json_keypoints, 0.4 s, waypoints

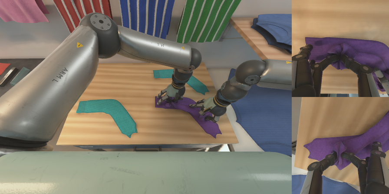R 356 -317 837, -1 -1 -100, 86 50 -1, 2, tips 0 -13 143, 23 87 142, 0 7 142, -23 77 145. L 454 -153 830, 0 0 -100, -7 -100 0, 1, tips 0 10 142, 23 -77 145, 0 -9 143, -23 -77 145. Base. Head 0 57. Camera 124 -3 1389, 54 0 -84, 0 -100 0
{"right": {"points": [356.8, -316.1, 957.0, 346.5, -322.5, 837.1, 365.5, -311.4, 836.9], "thumb": [0.0, -12.8, 143.0], "index": [23.0, 86.7, 141.5], "middle": [0.0, 6.8, 142.4], "ring": [-23.0, 77.4, 144.7]}, "left": {"points": [454.4, -153.1, 949.7, 453.3, -163.3, 829.7, 454.7, -142.4, 829.7], "thumb": [0.0, 9.7, 142.1], "index": [23.0, -77.5, 145.2], "middle": [0.0, -9.1, 143.5], "ring": [-23.0, -77.2, 145.1]}, "base": [0.0, 0.0, 0.000], "head": [0.001, 1.002]}

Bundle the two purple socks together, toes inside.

{"right": {"points": [356.1, -315.9, 953.8, 347.0, -321.7, 833.9, 364.3, -311.6, 833.8], "thumb": [0.0, 12.1, 129.5], "index": [23.0, 88.8, 140.1], "middle": [0.0, -25.3, 120.9], "ring": [-23.0, 77.5, 144.6]}, "left": {"points": [454.4, -153.1, 945.9, 453.5, -162.9, 825.9, 454.8, -142.9, 825.9], "thumb": [0.0, -13.2, 128.4], "index": [23.0, -77.6, 145.1], "middle": [0.0, 25.7, 119.7], "ring": [-23.0, -78.2, 145.3]}, "base": [0.1, 0.0, 0.000], "head": [0.001, 1.000]}
